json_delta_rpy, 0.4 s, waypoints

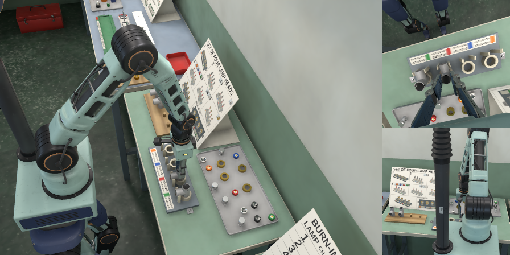R 404 83 80, 0 0 -100, -4 100 0, 25. Base. Camera 203 -697 1182, 20 65 -73, 97 -25 4

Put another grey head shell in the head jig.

{"arm": {"position": {"x": -0.2, "y": -0.1, "z": 0.0}, "rotation": {"roll": 0.0, "pitch": 0.0, "yaw": 0.4}, "grip": 0.35}}
